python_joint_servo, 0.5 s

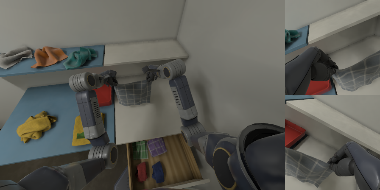R joints 18 35 -27 104 18 -87 22, 562 -132 1039, 14 24 -96, 99 0 14, 0, tips 10 46 123, 21 49 125, 2 53 127, -13 47 121, -28 49 109. L joints -30 33 26 102 1 -85 7, 563 62 1036, 13 -34 -93, -99 1 -14, 0, tips 13 -47 123, 23 -50 126, 3 -53 129, -13 -47 122, -27 -49 110. Torso joints 637. Base. Head -10 52. Camera 112 -18 1491, 60 -10 -79, -17 -98 0
right.servo_j([0.318, 0.607, -0.478, 1.818, 0.306, -1.515, 0.391])
right.gripper.move(0.000)
right.move_thumb(0.010, 0.046, 0.123)
right.move_index(0.021, 0.049, 0.125)
right.move_middle(0.002, 0.053, 0.127)
right.move_ring(-0.013, 0.047, 0.121)
right.move_little(-0.028, 0.049, 0.109)
left.servo_j([-0.526, 0.583, 0.458, 1.784, 0.018, -1.492, 0.122])
left.gripper.move(0.000)
left.move_thumb(0.013, -0.047, 0.123)
left.move_index(0.023, -0.050, 0.126)
left.move_middle(0.003, -0.053, 0.129)
left.move_ring(-0.013, -0.047, 0.122)
left.move_little(-0.027, -0.049, 0.110)
torso.move(0.637)
base.move(0.000, 0.000, 0.000)
head.move(-0.174, 0.906)

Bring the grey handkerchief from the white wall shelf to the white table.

right.servo_j([0.325, 0.552, -0.486, 1.790, 0.284, -1.427, 0.363])
right.move_thumb(0.021, 0.083, 0.100)
right.move_index(0.018, 0.025, 0.113)
right.move_middle(0.005, 0.038, 0.118)
left.servo_j([-0.527, 0.513, 0.470, 1.739, 0.052, -1.374, 0.111])
left.move_thumb(0.021, -0.083, 0.100)
left.move_index(0.018, -0.026, 0.113)
left.move_middle(0.006, -0.035, 0.118)
